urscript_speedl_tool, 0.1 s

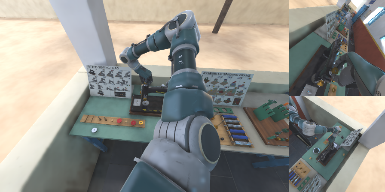R 9 492 535, 0 100 -1, 98 -1 -20, 18, tips 15 30 124, 23 63 125, 6 62 125, -10 42 56, -22 41 51. Base. Head -57 50. Camera 795, 0 77 64, 100 0 0

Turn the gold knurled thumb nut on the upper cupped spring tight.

speedl(in_tool([-0.010, 0.002, 0.000, 0.00, 0.00, -0.18]), a=5)
rq_move(243)
set_thumb([-0.010, -0.090, 0.020])
set_index([0.000, 0.041, 0.011])
set_middle([0.008, 0.040, 0.010])
set_ring([-0.002, -0.018, 0.000])
set_little([0.000, 0.000, 0.000])
set_base([0.000, 0.000, 0.00])
set_head([0.00, 0.00])
